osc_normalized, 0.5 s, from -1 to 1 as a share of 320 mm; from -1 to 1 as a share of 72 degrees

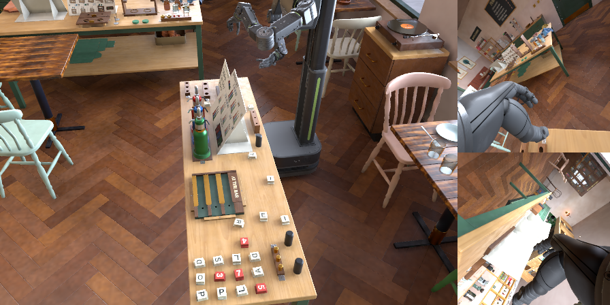R 266 -36 111, 100 0 0, 0 100 0, 81, tips 13 -8 104, 18 87 105, 3 87 105, -11 87 102, -23 85 87. L 436 -30 347, 1 -4 -100, -50 86 -4, 44, tips 13 -11 104, 20 -67 105, 6 -68 105, -8 -34 55, -18 -33 50. Base. Camera 810 2160 1312, -11 -74 -66, -99 16 -1

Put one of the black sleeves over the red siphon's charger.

[0.000, 0.001, 0.000, 0.000, 0.000, 0.000, -1.00, 0.000, 0.000, 0.000, 0.000, 0.000, 0.000, 0.000, 0.000, 0.000, 0.000, 0.000, 0.000, 0.000, 0.000, 0.000, -0.011, 0.382, -0.041, 0.003, 0.003, 0.305, -0.09, 0.000, 0.000, 0.000, 0.000, 0.000, 0.000, 0.000, 0.000, 0.000, 0.000, 0.000, 0.000, 0.000, 0.000, 0.000, 0.000, 0.000, 0.000]
